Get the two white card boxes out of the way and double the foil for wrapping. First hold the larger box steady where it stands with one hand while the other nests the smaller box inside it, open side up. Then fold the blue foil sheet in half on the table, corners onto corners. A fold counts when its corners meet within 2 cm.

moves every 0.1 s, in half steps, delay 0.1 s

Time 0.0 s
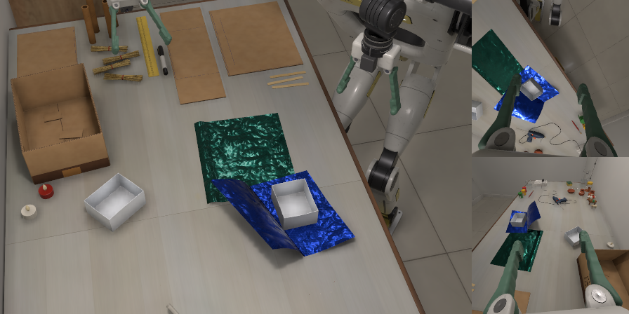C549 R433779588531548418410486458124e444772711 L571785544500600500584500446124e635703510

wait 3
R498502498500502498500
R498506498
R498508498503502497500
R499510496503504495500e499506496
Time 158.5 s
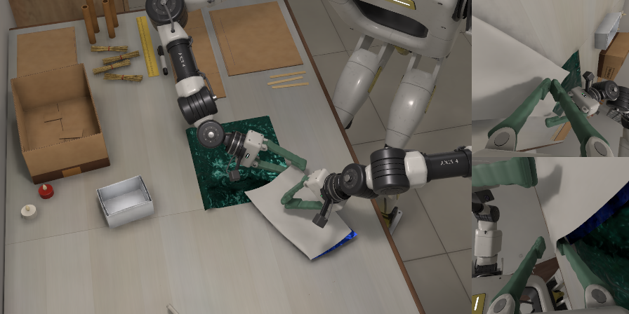C549 R535846542592534480467594508016e446778625 L523843514438571534438429535000e643786498

R500502500500500500491
hold
hold
hold
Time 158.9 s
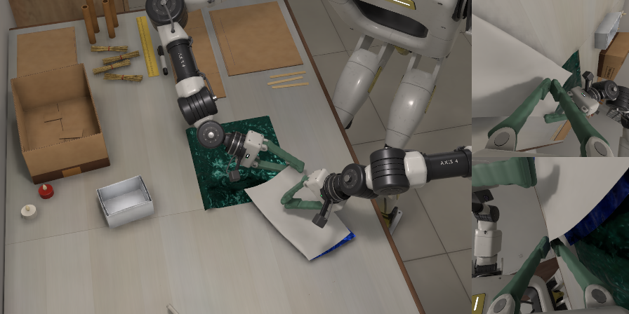C549 R535846542592534480467594508001e446778625 L523843514438571534438429535000e643786498

hold
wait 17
R498502498485494503500 L500512500
R497504495470490508500 L500524500
R495504493465488509500 L500530500
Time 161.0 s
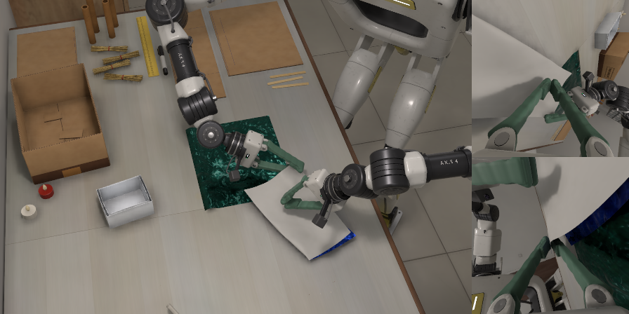C549 R535846542592534480467594506001e446778624 L522843514438571534438429535000e643786499

R495502493466488507500 L500528500
R496502491466486507500 L500528500
R498502491465486509500 L500526500
R498502491465488509500 L500526500
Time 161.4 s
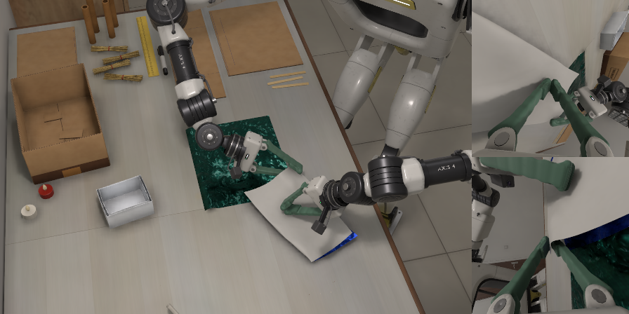C549 R534847541592534480462589476001e447776622 L523850514438571534438429535000e643789500

R498502491466488507500 L500524500
R495502493466488507500 L500516500
R497502493466486507500 L500506500
R497502493464486506500
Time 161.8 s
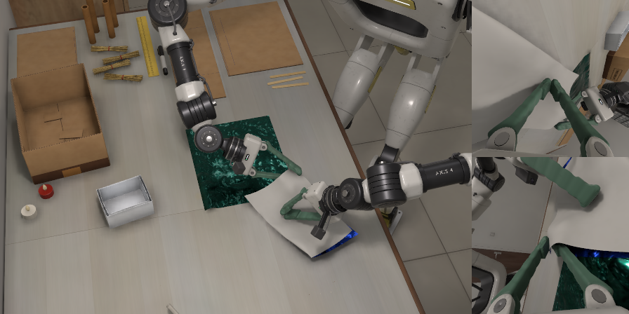C549 R533848539592534480460577450001e447775620 L522855514438571534438429535000e643791501

R497502493465488509500
R497500493465488509500
R497500493466486507500
R498500491466486507500
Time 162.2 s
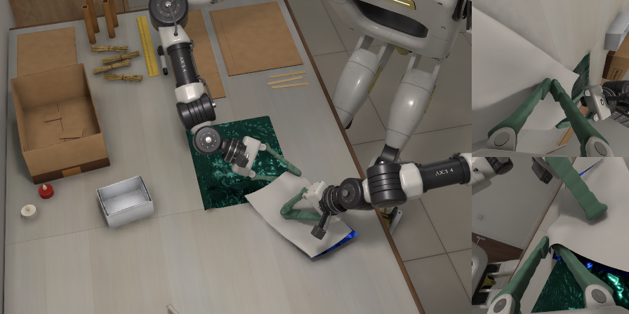C549 R533848537592535480462559429001e448773618 L523854514438571534438429535000e643791501

R498500491466488507500
R498500491464488506500
R498500489464486506500
R496500489465486509500
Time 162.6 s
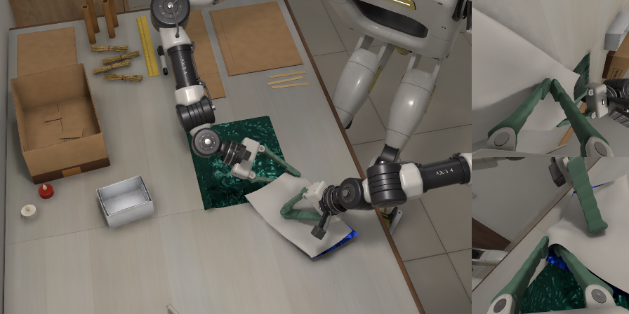C549 R532848535592534480468536413001e449772616 L523854514438571534438429535000e643791501

R496500489465488509500
R496500489466488507500
R498502489466486507500
R499500487463486508500
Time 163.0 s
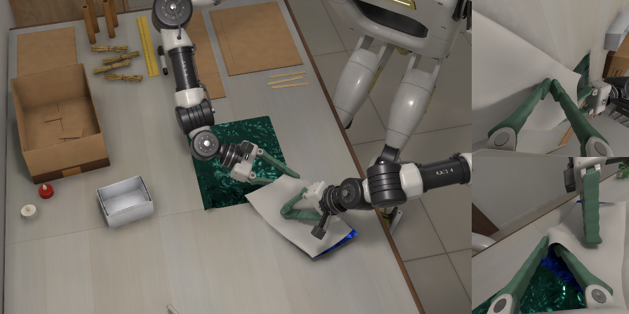C549 R531848533592534480475511404001e451771613 L523854514438571534438429535000e643791501

R497500487463488508500
R497498485466488507500
R497498485466486507500
R497498485466486507500
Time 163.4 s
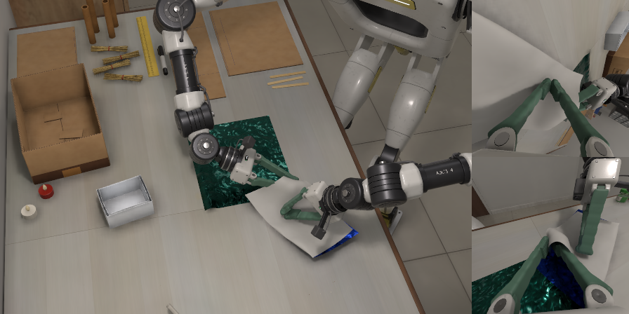C549 R531848530592534480485484402001e452771610 L522854514438571534438429535000e643791501

R497498485466488507500
R499498485465488509500
R497498485468488507500
R498498489479492503500
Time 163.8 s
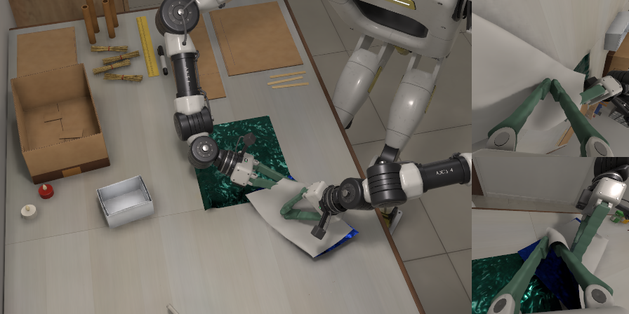C549 R530848527592534480496459409001e455770607 L522854514438571534438429535000e643791501

hold
hold
R500500500
hold
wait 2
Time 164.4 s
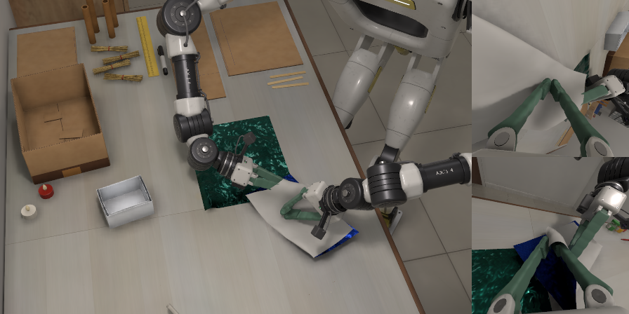C549 R530848526592534480499451413001e455770606 L522854514438571534438429535000e643791501

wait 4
R500500500502500500500
R501500506513504497500
R502500511526510494500
R503502515534512493500
R503500515534512493500
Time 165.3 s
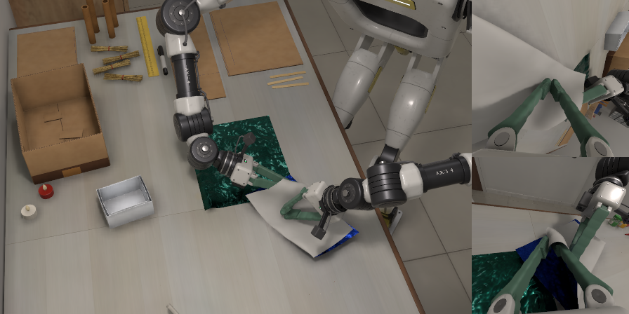C549 R530848527592534480495460409001e455770608 L523854514438571534438429535000e643791501

R503500513534512493500
R503502515534512493500
R501500513534512493500
R503498513533512491500e494498507
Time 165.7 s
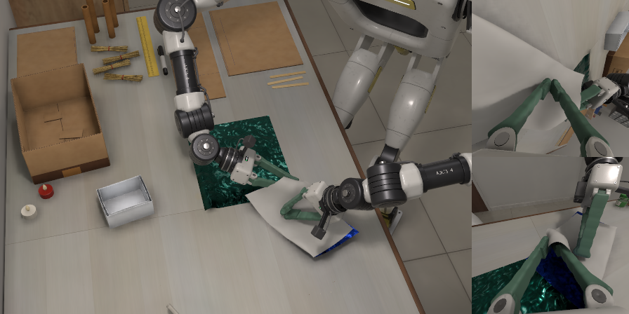C549 R531848530592534480485485402001e452770610 L523854514438571534438429535000e643791501

R503500513533512491500e494500509
R504500511532512493515e491502514
R503498507519508496500
R500500502506502499500
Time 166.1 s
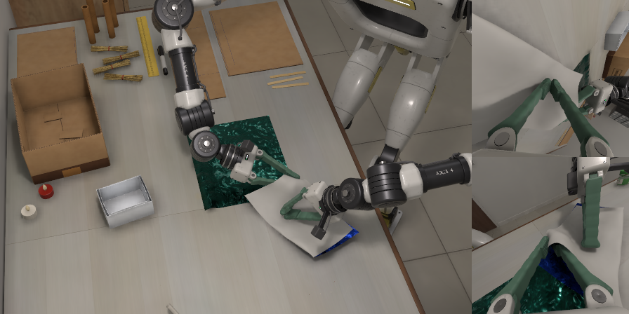C549 R531848533592534480476507403001e451771613 L522855514438571534438429535000e643791501

hold
hold
R500500500
R500500502500500500516
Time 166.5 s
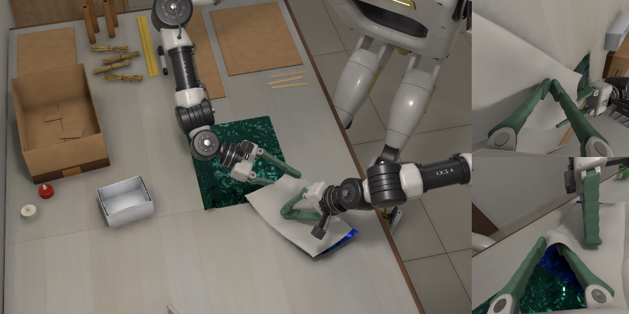C549 R532848533592534480474513404016e450771613 L523855514438571534438429535000e643791501

R502498509
R504498517500500500516
R505498524
R505498524
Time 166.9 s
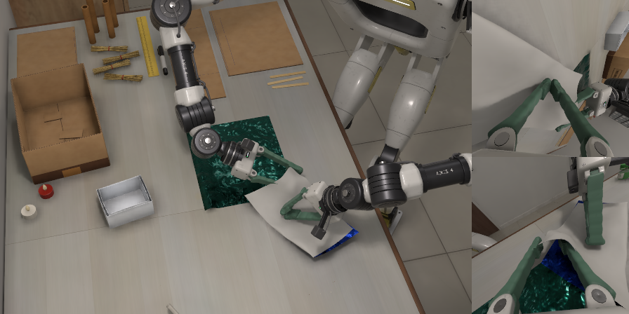C549 R532848535592534480474513404039e449770614 L523855514438571534438429535000e643791501

R502498519
R499498514
R483494511
R465488509
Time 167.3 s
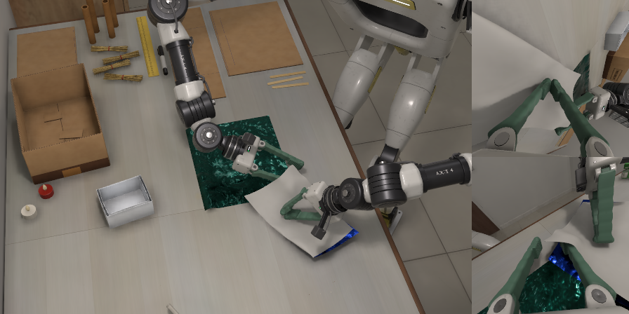C549 R533847540592534480474513404040e447769617 L523855514438571534438429535000e643791501

R455484510
R451482510 L500500500
R449482509 L500488498
R451482510 L501470496
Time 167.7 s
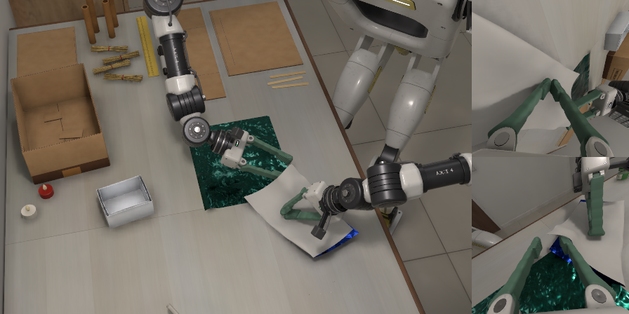C549 R524844542592534480474513404040e444765621 L523855514438571534438429535000e643791501

R455482510 L502456492
R463486508 L500452490
R478492505 L496448481
L494448474
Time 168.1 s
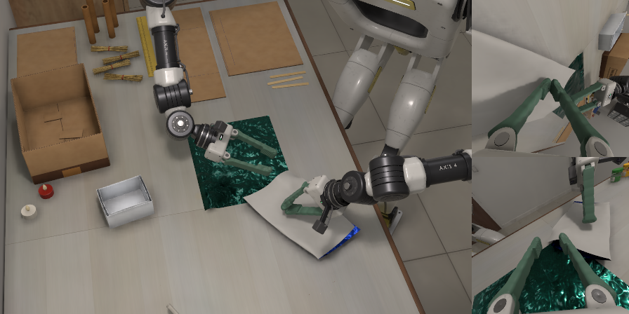C549 R514840544592534480474513404040e442762625 L523846512438571534438429535000e643787499

L492454472
L494464480
L496478489
hold
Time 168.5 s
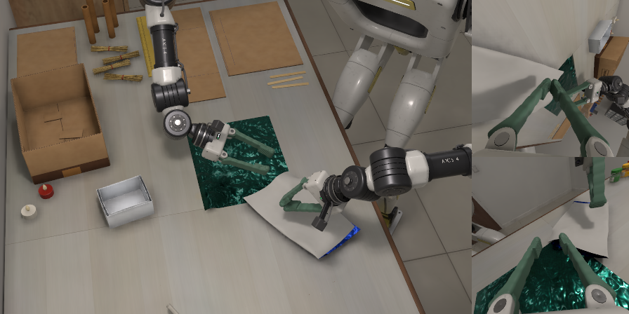C549 R513840544592534480474513404040e442762626 L521837507438571534438429535000e641781497

hold
hold
R494484501 L509476496
R485466503500500500511 L519452490500500500523
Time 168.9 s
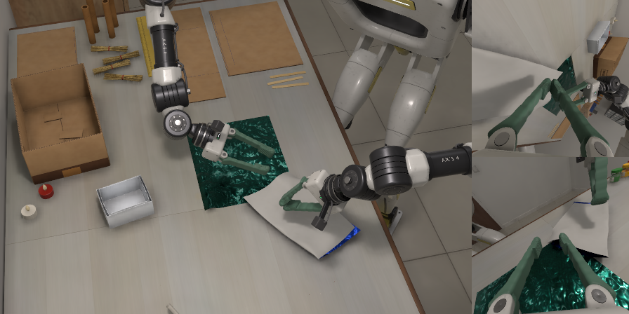C549 R513840544592534480474513404040e442762626 L521836507438571534438429535000e641781497

R476448505 L528442484
R470442508500500500528 L532450485500500500540
R468444507 L528460484500500500540
R468454507500498498527 L524470485500500500540
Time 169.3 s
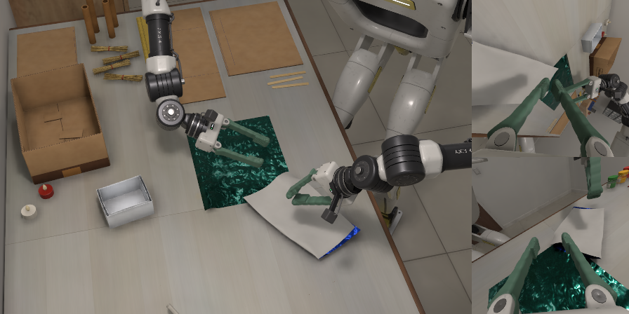C549 R509830545592534480474513404057e439756630 L527825504438571534438429535012e645776495

R470458508 L521472486500500500540
R470460506500500500526 L523472487500502500540
R472458506 L525472489502502500536
R472460508500500500525 L523474487502500500540
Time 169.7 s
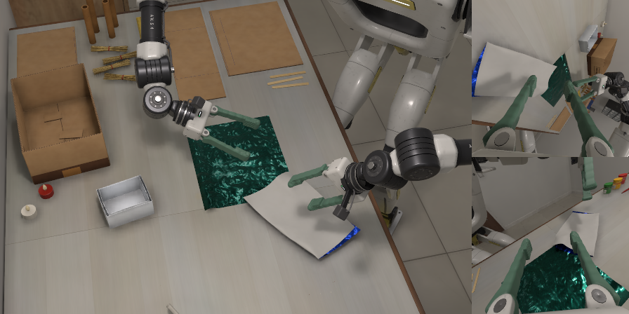C549 R502820546592534480474513404092e437750634 L532819501438571534438429535069e650772494

R470462506 L523474487500500500529
R474466505500498500515 L521474488500500498527e515474495
R479470503 L519478490
R485480503 L514484493
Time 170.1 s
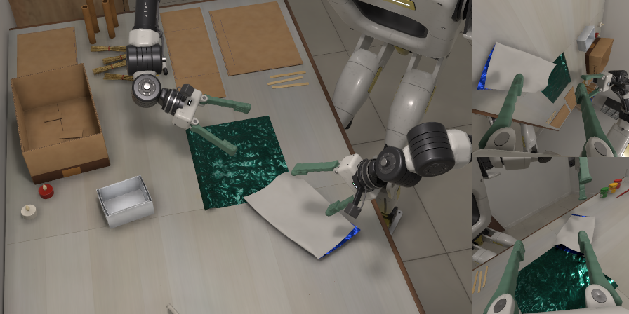C549 R496813547592534480474513404119e436746638 L536813498438571534438429535117e654768493

R492490500
R498496500
L500500500
hold
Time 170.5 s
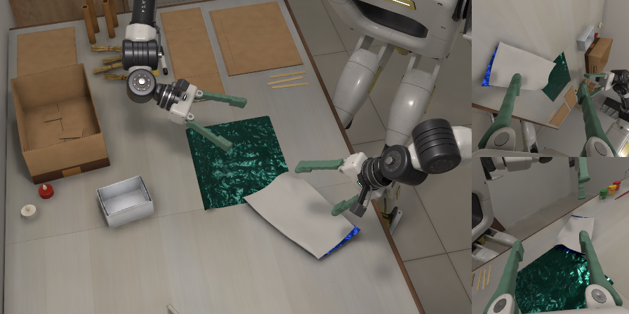C549 R494809548592534480475513404124e436744639 L539811497438571534438429534124e655767493

hold
hold
hold
hold
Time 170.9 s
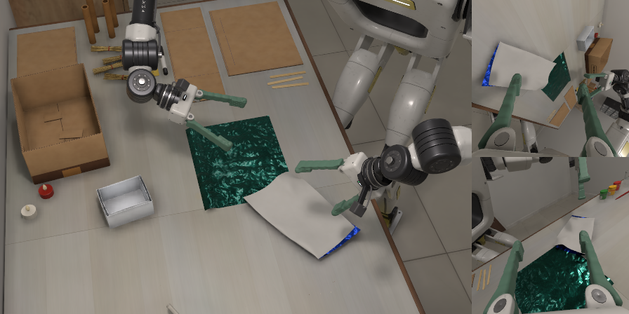C549 R494809548592534480475513404124e436744639 L539811497438571534438429534124e655766493

hold
hold
hold
hold
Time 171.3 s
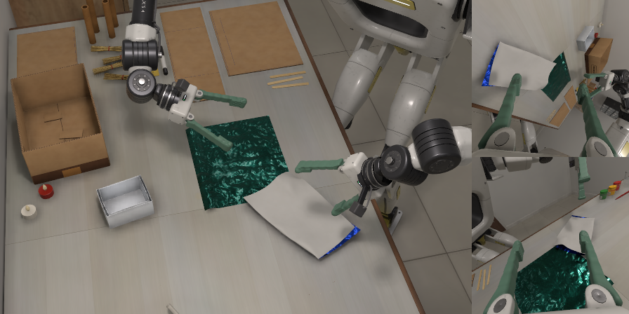C549 R494809548592534480475513404124e436744639 L539811497438571534438429534124e655766493

done
